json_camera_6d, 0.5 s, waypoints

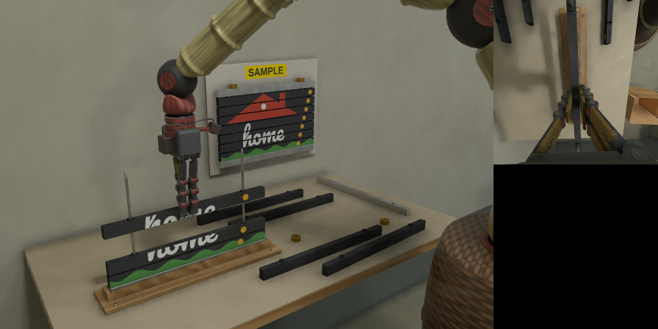R -138 91 978, 2 96 29, 55 23 -80, 14. Base. Camera 538, -2 -96 -29
{"arm": {"position": [-0.138, 0.091, 0.978], "rotation": [0.835, -0.172, 0.523, 0.551, 0.229, -0.803], "gripper": 0.014}, "base": [0.000, 0.000, 0.000]}

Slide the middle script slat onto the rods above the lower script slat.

{"arm": {"position": [-0.137, 0.137, 0.992], "rotation": [0.835, -0.171, 0.524, 0.551, 0.233, -0.802], "gripper": 0.000}, "base": [0.000, 0.001, 0.000]}
